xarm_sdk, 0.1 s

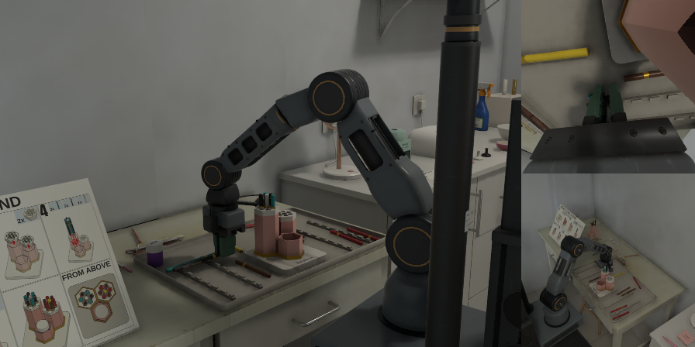R 511 82 36, 0 0 -100, -99 13 0, 9. Base. Camera -386 956 537, 65 -72 -25, -75 -66 -2
arm.set_servo_cartesian([511.4, 81.7, 35.5, -180.0, -0.2, -97.6])
arm.set_gripper_position(80)
base.move(0.0, 0.0, 0.0)

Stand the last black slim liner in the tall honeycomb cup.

arm.set_servo_cartesian([510.7, 80.4, 66.5, -178.6, -5.3, -96.2])
arm.set_gripper_position(60)
base.move(-0.2, 0.0, 0.0)
